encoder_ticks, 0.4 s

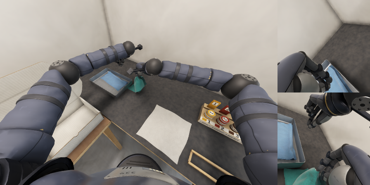R joints 84 21 -87 98 -140 62 -115, 603 47 1036, 21 12 -97, 90 37 24, 0, tips 15 52 121, 24 62 125, 6 63 123, -10 43 55, -22 42 51. L joints 87 19 -87 65 39 -91 87, 725 195 1036, 11 16 -98, -72 -66 -19, 0, tips 15 -44 124, 24 -51 126, 6 -53 125, -10 -40 63, -21 -39 57. Torso joints 729. Base. Head 5 50. Camera 127 7 1436, 64 6 -77, 9 -100 0
3000,2291,1054,3164,461,2757,745,0,15,52,121,24,62,125,6,63,123,-10,43,55,-22,42,51,3032,2264,1053,2786,2486,1014,3042,0,15,-44,124,24,-51,126,6,-53,125,-10,-40,63,-21,-39,57,729,0,0,2048,2104,2616

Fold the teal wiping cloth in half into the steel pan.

3001,2291,1054,3164,460,2757,745,0,18,64,115,23,54,122,6,61,122,-10,43,56,-22,42,51,3032,2264,1053,2786,2486,1014,3042,0,16,-47,123,23,-49,125,6,-52,125,-10,-41,61,-21,-40,55,729,0,0,2048,2105,2616
